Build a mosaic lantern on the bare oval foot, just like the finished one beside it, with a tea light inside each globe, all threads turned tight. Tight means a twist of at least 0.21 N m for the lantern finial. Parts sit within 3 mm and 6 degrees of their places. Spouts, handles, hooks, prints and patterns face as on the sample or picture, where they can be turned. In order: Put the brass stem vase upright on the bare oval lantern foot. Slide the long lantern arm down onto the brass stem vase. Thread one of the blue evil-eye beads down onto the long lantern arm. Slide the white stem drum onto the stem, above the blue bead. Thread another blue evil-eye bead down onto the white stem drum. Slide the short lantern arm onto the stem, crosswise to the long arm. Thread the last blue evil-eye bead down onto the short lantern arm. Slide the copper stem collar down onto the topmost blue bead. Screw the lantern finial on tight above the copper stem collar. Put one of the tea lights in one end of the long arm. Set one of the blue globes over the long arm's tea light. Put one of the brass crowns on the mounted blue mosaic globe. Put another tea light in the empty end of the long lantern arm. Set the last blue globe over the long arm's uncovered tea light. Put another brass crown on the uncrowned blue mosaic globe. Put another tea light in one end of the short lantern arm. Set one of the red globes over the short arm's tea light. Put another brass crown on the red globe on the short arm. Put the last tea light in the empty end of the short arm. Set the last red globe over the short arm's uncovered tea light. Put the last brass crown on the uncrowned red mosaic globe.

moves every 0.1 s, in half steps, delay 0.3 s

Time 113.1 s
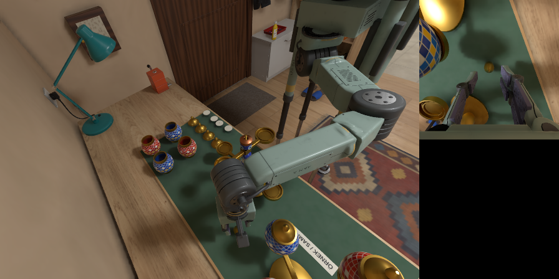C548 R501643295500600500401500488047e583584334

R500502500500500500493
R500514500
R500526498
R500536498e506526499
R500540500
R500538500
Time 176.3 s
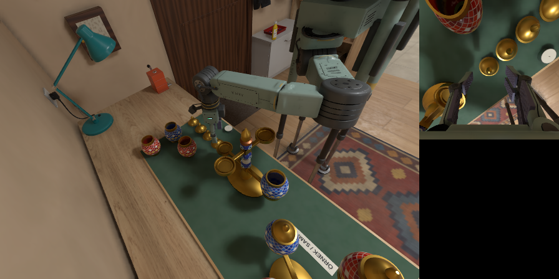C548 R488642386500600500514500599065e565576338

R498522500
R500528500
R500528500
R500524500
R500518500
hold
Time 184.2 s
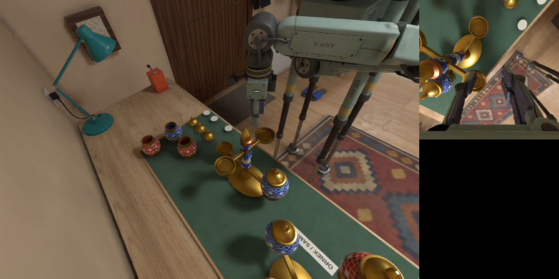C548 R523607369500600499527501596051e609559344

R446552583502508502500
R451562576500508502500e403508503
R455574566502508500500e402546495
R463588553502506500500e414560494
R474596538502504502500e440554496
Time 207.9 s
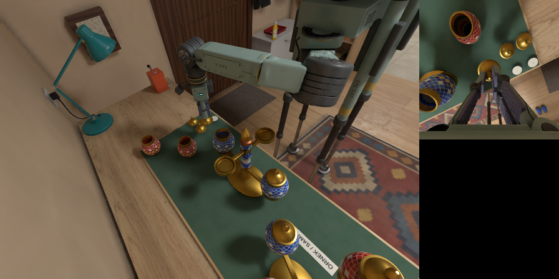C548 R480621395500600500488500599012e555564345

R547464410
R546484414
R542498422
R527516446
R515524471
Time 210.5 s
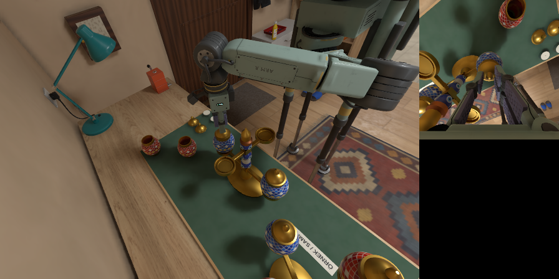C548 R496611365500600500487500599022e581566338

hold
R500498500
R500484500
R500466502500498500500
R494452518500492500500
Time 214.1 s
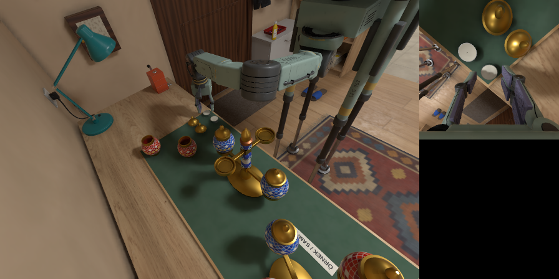C548 R476650437499600500401499514051e524572363

hold
R500500500
hold
R500500500500500500483
hold
hold
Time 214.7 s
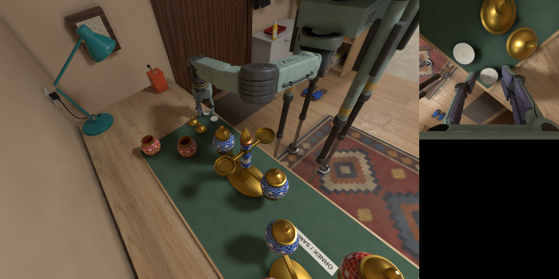C548 R476655437500600500401500514051e523574363

hold
hold
hold
R500498500500500500497
R500482498500500500497
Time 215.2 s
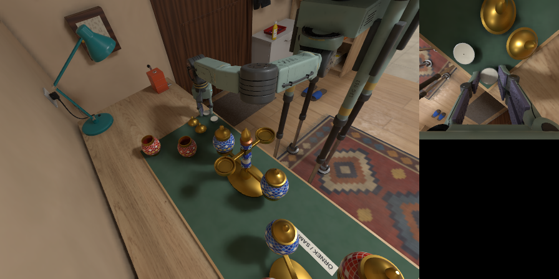C548 R476655437500600500401500514037e523574363

R501460492
R504434476
R508418461
R511412447e550484463
R512412435500500498500e550504457
R513418429e554498459
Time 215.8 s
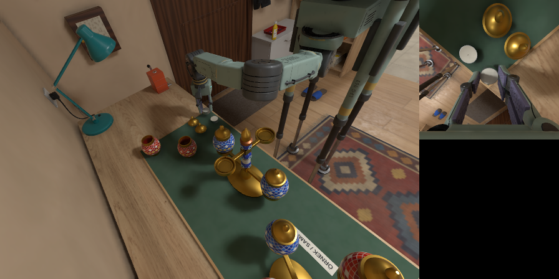C548 R476647435499600500401499514036e526570361

R513418423
R516418421
R514422421
R514430419
R514434413
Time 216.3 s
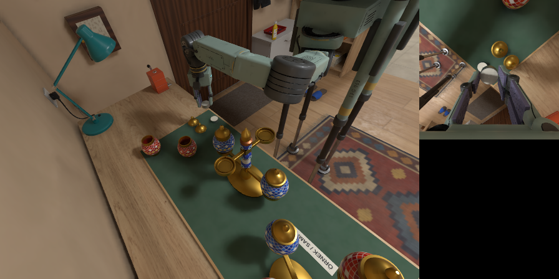C548 R479627420500600500401500514036e541566352

R517444407e556498477
R518452401
R520464397
R520472395e560494486
R520482391500498500500e557496487
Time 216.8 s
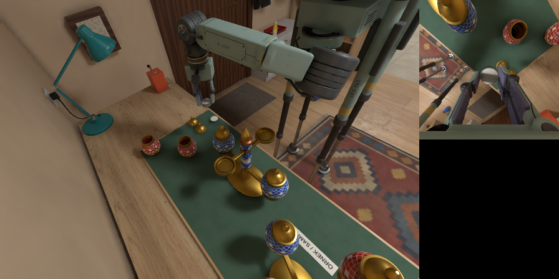C548 R483607398500600500401500514036e557561346

R518490391
R521500389
R520508391
R520514391
R520520391
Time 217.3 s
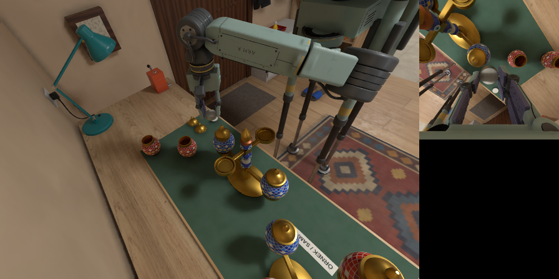C548 R488599371500600501401500514036e572562341

R520524397498500500500
R517526405
R513520427
R509514453
R504508476
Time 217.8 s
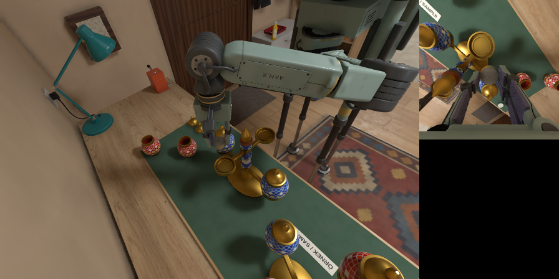C548 R494603340500600501401500513036e581567338

hold
hold
hold
hold
R500506498
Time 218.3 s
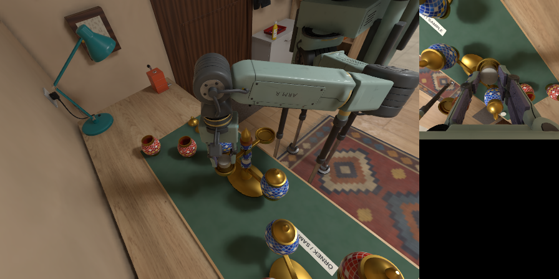C548 R496607329500600501401500514036e583570337

R500512498
R500516498
R498516500e504498500
R498516500e506490503
R500512500e506486505
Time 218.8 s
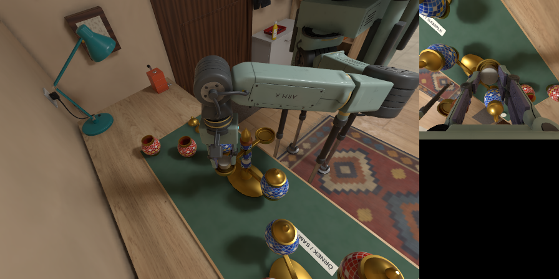C548 R496608329500600500401500513036e583570337

hold
R500504500
hold
hold
R500502500500500500530
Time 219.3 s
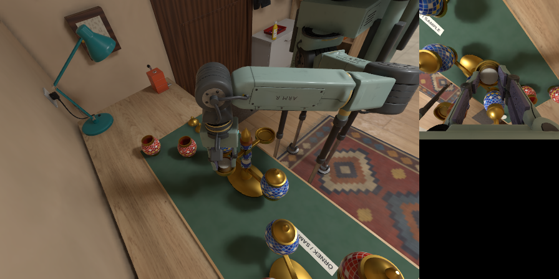C548 R496611329500600500401500513036e584569337

hold
hold
hold
hold
R500500500
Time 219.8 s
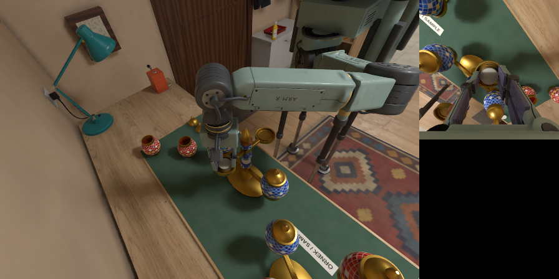C548 R496611329500600500401500513036e584569337

hold
hold
hold
hold
R500496500
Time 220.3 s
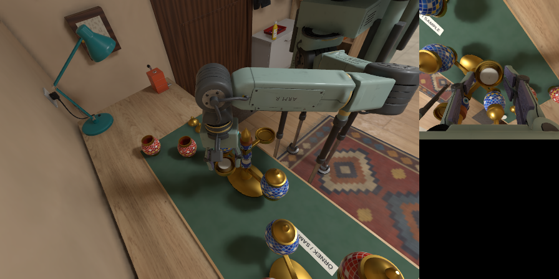C548 R496611329500600500401500513065e584569337

R496482502
R489468507
R463468527500496500500
R437480544500494500500
R418496556500492500500
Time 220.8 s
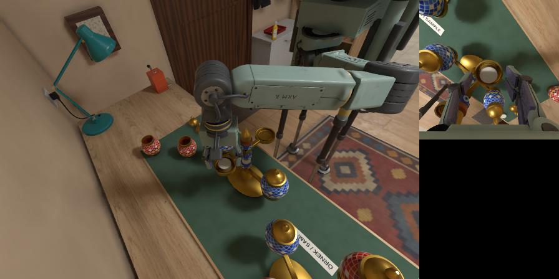C548 R496609329500600500401500513067e584568338

R414508558500492500500
R412516560500492500500
R414522560498492500500
R416524560498492502500
R414526560500492502500
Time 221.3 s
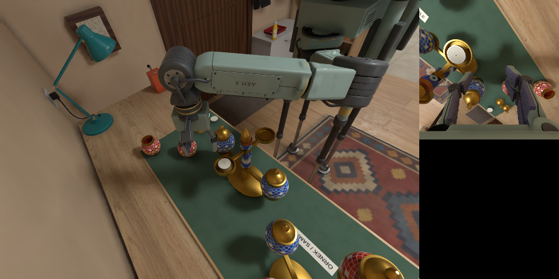C548 R478606341500600501400500507067e568565341

R414526558500494502500
R414528560500494500500
R416530558500492502500
R416532558500492502500
R416532558500492502500
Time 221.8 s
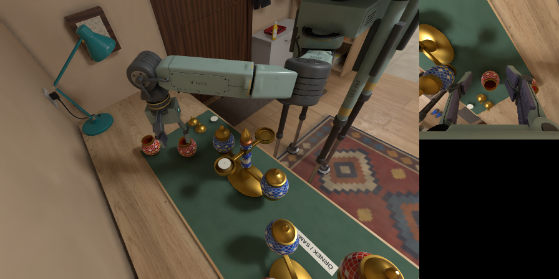C548 R455613357500600500400500501067e546566348

R414532558500492502500
R414534556500492502500
R416536556500492502500
R425540553500494502500
R433540546498494502500
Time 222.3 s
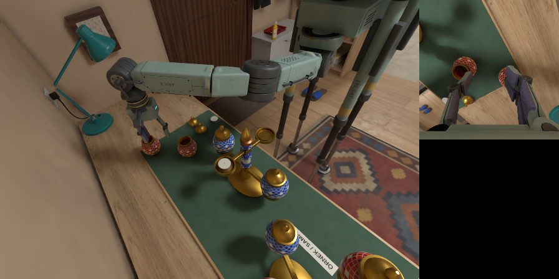C548 R433621372500600500400500493067e524572363

R453538532
R472530517
R488518503500498502500
R496506500
hold
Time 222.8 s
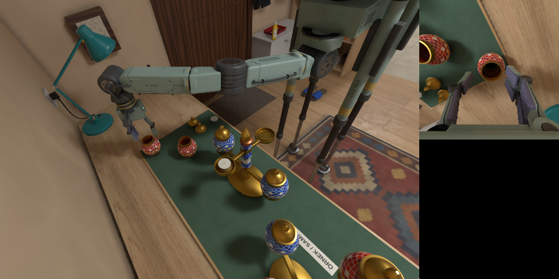C548 R416631384500600500401500488067e506580385

hold
R500514500
R500528500
R500534498
R500526498
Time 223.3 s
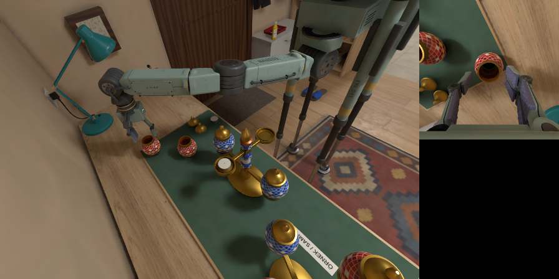C548 R415633384500600500401500487067e505581386

hold
hold
R500500500
hold
R500500500500502500481
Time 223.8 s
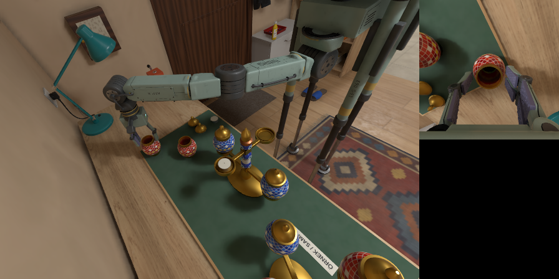C548 R415639384500600500401500487067e506584384

hold
hold
hold
hold
hold
R500498500500500500495
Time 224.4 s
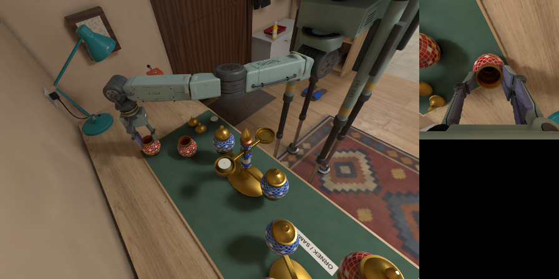C548 R415639384500600500401500488052e506584384

R504482496
R513460491
R534436477
R554424463
R567420452
R571422451
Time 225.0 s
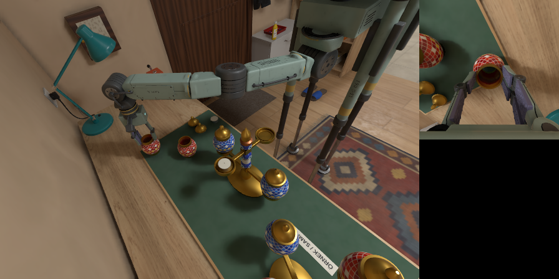C548 R416635383500600500401500488052e507582383

R575424449
R577424449500498498500
R577426447
R578430445e566470456
R582434444
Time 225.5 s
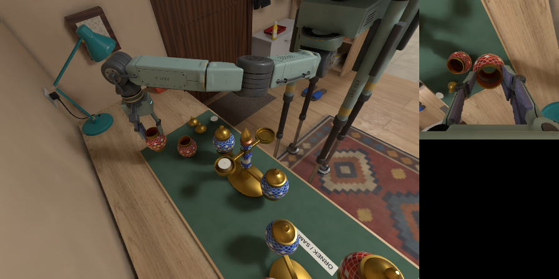C548 R431617373499600500401499488052e523569366

R584440442
R586444442
R588450440
R592456437
R592462437
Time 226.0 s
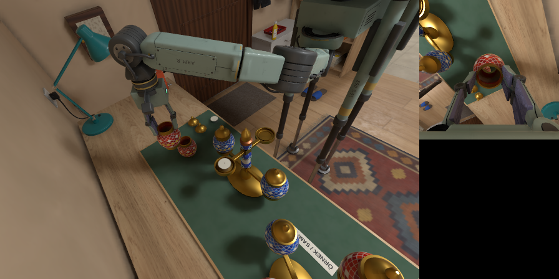C548 R454598358499600499401499487052e541561354

R595468435
R595476435
R593486435
R586496440
R560510460
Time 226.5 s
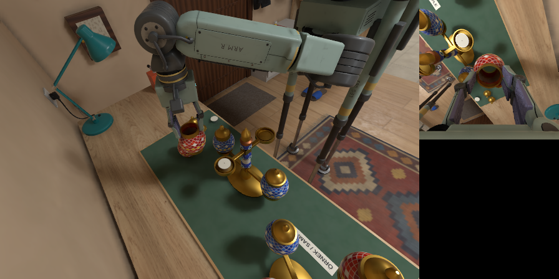C548 R477587342499600500401499488052e563555347

R535520475
R513516491
hold
R500500500
hold
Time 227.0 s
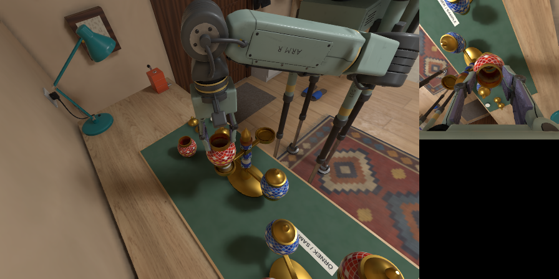C548 R496587329499600500401499488052e580556343

R498502500
R500508500500498500500
R502514500
R502518500
R500518500
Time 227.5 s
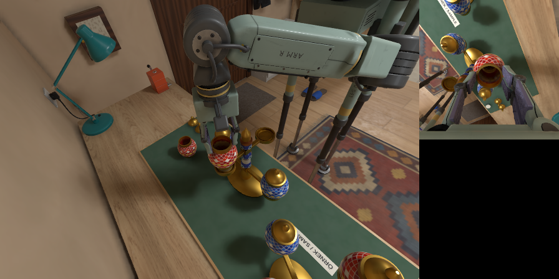C548 R496589329500600500401500487052e581557342

R500516500
R500514500
hold
hold
hold
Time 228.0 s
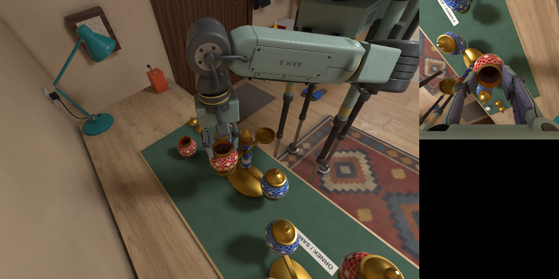C548 R496593329500600500401500487052e582559342

R500500500500500500513
hold
hold
hold
hold
hold
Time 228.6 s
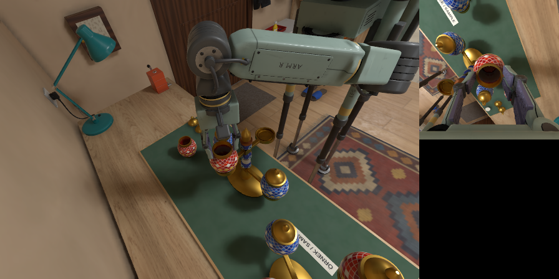C548 R496594329500600500401500487058e582559341

R500490502
R499474506
R491472527
R480484558e484492504
R470502587
R466514599
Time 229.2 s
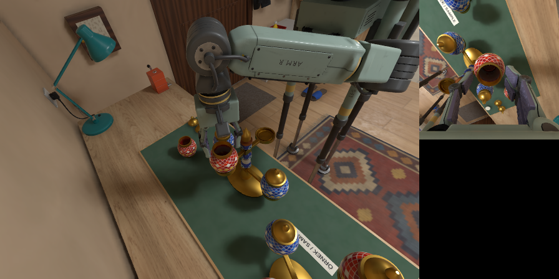C548 R496593329500600500401500487065e582558342

R466522603
R466528601
R466536601
R467542597502502500500
R469548593e453516504
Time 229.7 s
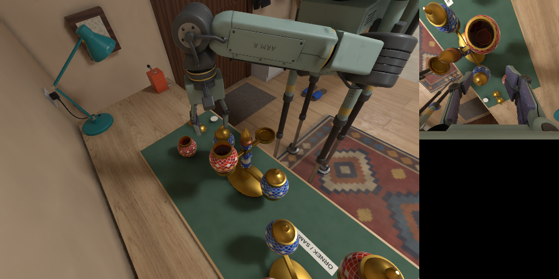C548 R489592350500600499401500487065e576556343

R471554590e444542495
R472560586e440546496
R470566584
R472570584
R474570580
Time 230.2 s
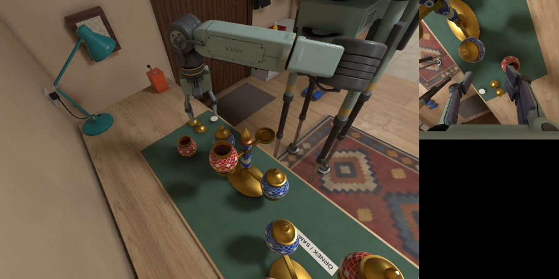C548 R481604375500600499401500488065e564559344

R475572576
R475578576
R477578570
R480576564e446536519
R483566547
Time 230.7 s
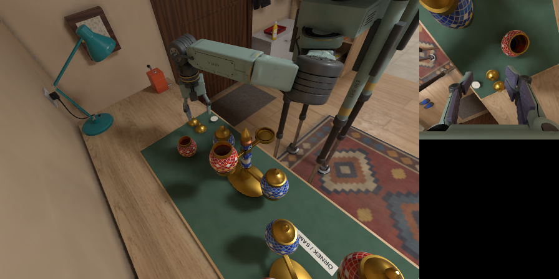C548 R473622397500600500401500488065e549566347

R489554529502502500500
R495532512
hold
R500502500500500502500
hold
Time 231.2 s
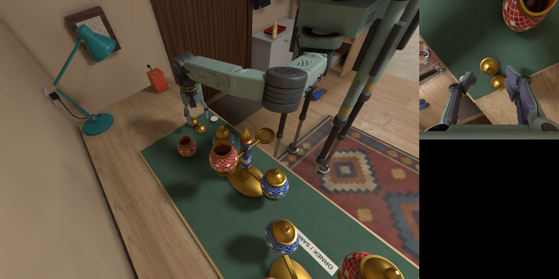C548 R468640411501600500401501488065e536573352

hold
R500510498500500500462
R500522498
R500530500
R500528500
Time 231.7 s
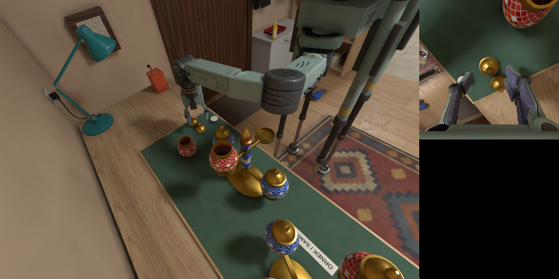C548 R468642411500600500401500488065e536574352

R500524500
R500516500
R500510500
hold
hold
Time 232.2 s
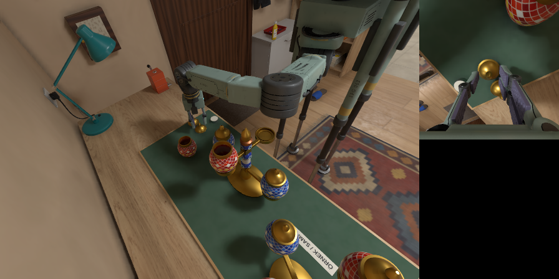C548 R468648411500600500401500488037e535577351

hold
R500500500500500500481
hold
hold
hold
hold
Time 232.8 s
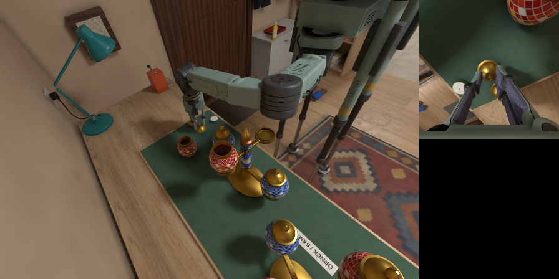C548 R468650411500600500401500488026e535578351

hold
hold
hold
R500490498
R503472492
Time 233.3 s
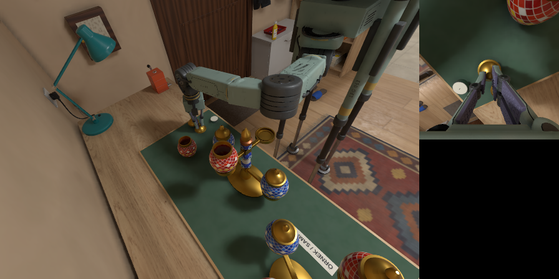C548 R468650411500600500401500488012e535578351

R508452479
R514434459
R519424444
R522422434
R523422430
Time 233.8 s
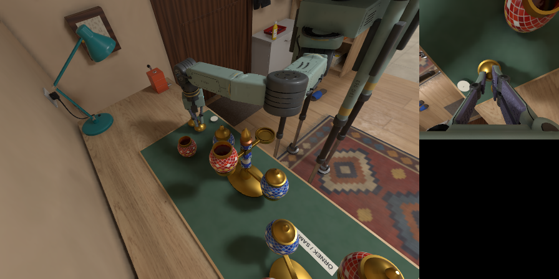C548 R469643408500600500401500488012e538575350

R523420428e554476483
R523420428
R523422428
R525422428
R525422426
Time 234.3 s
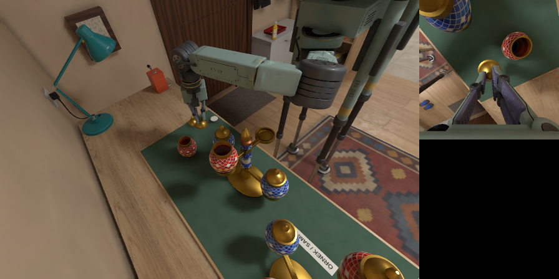C548 R475622391499600500401499488012e552567345

R525424426
R525424424
R525426424
R525428424e526484502
R526430422498498500500e522486502
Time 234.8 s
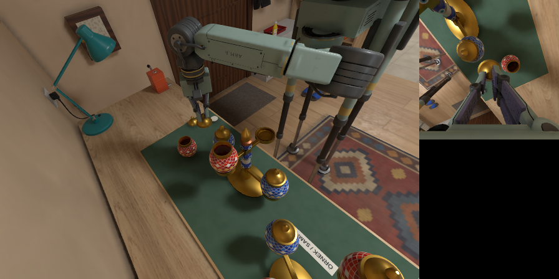C548 R482602372500600501401500488012e565560343

R526434420
R528438416
R528448412
R531466409
R531490409
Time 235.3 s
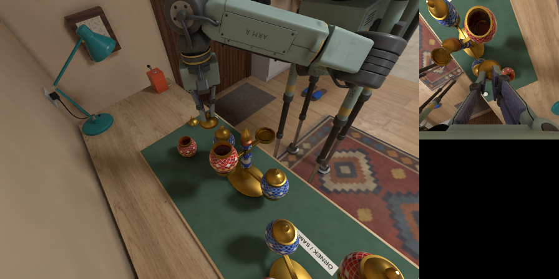C548 R489583351500600500401500488012e572556344

R523514428
R512528459
R506528482
R500516496
hold
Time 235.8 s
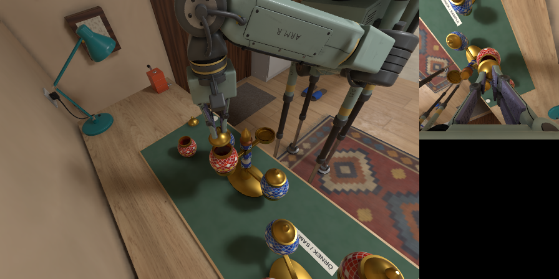C548 R496579330500600500401500488012e577555344

hold
hold
R502508502
R502516502
R502520500
R500516500
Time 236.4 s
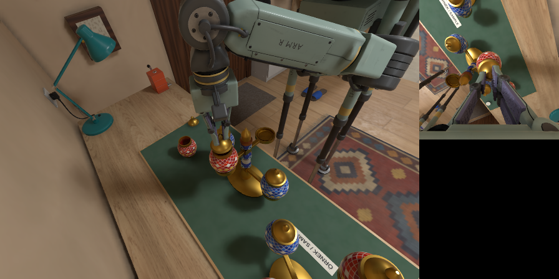C548 R496582329500600500401500488012e578557343

R500510500
hold
hold
hold
R500500500500500500539
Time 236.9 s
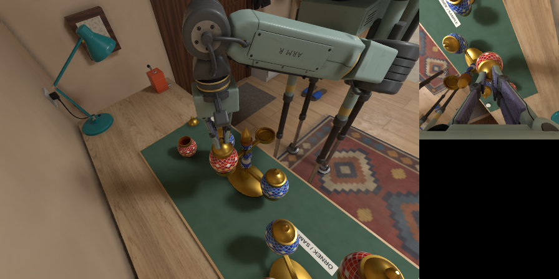C548 R496586329500600500401500488012e579559342

hold
hold
hold
hold
hold
hold
